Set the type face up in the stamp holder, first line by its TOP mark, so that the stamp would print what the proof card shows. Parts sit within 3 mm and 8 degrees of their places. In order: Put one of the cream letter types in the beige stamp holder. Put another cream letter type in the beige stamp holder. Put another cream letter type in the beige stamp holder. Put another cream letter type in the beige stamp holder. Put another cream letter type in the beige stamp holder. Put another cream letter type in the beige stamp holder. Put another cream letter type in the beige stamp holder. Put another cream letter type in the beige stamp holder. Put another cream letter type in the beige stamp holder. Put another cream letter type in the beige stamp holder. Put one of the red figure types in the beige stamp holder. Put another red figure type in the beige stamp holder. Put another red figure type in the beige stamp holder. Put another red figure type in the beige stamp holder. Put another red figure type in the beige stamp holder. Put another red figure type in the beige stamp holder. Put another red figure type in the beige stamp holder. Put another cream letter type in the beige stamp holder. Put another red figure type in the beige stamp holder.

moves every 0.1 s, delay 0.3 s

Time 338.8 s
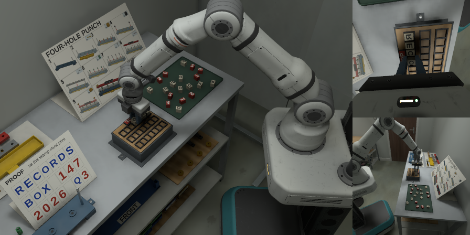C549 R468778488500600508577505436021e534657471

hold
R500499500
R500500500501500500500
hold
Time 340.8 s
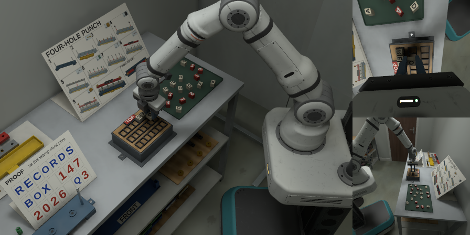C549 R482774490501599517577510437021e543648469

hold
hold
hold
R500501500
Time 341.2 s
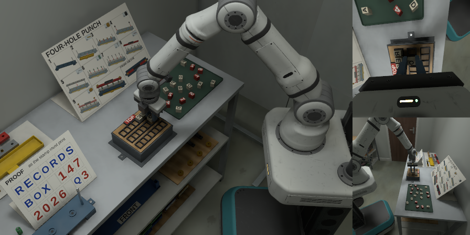C549 R483777490501599517577510437021e542649470

R500503500
R500505501499501500500
R501505500
R501503498
R500502497499500501500
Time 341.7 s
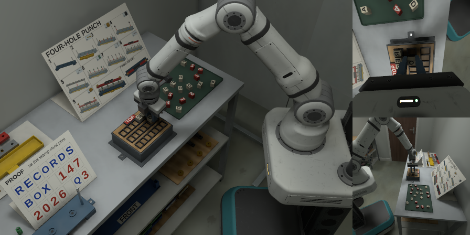C549 R482778490501599517577510436021e541650470

R500503499494500501500
R500504500490500501500
R500505501489500501500
R500503501491500501500
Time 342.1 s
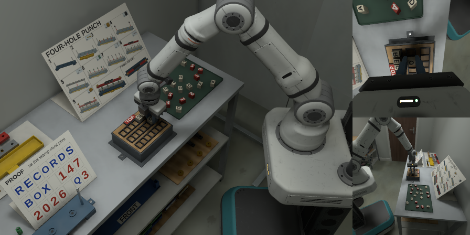C549 R483779489501599515576509436021e540650470

R500502501494500500500
R500501501
hold
hold
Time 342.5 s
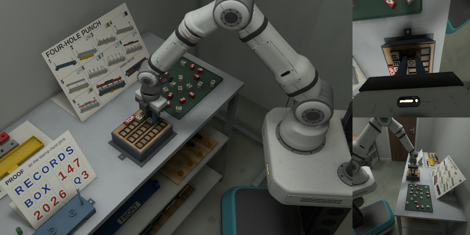C549 R483781490499600500576500435021e540651475

R500501500500500500510
R500501500500500500509
hold
hold
R501497500
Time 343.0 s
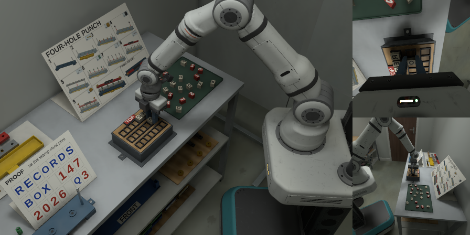C549 R482781490499600498576499435021e540651476

R501493500
R501489502
R501485504501501500500
R504486512501504500500
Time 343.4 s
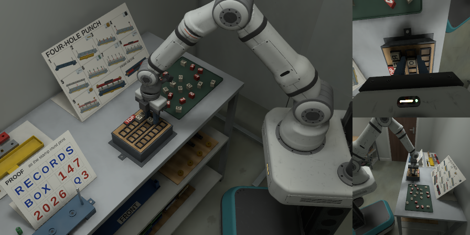C549 R483781490499600498576499435030e540651476

R510493524500509500500
R515499539500515500500
R519502552500519499500
R523504559500522499500
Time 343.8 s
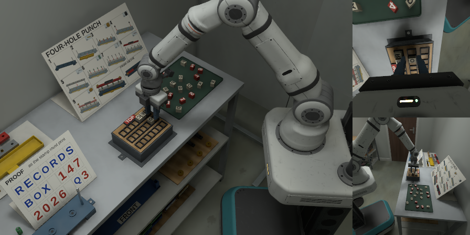C549 R484775492499600499574500433030e544648476

R525508563500524500500
R525512564501524500500
R525516563501524499500
R525517562501523499500
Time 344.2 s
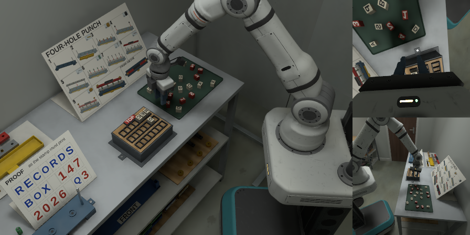C549 R491776513500600499553499415030e547649487

R524517560501522500500
R521515552501520500500
R515513539501515500500
R509510526501509500500
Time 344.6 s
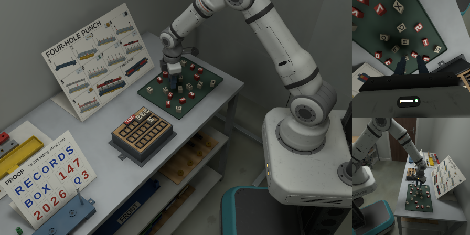C549 R502782540500600499520499402030e550654503

R505506513500505500500
R502502504
hold
hold
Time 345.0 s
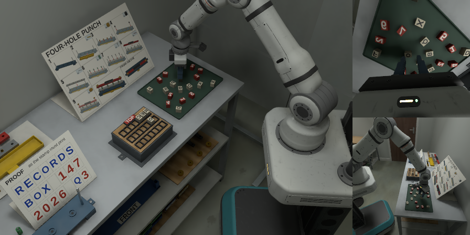C549 R509788558500600500497500400030e553661514

R500504500
R501508501501501500500
R501511501
R501512500
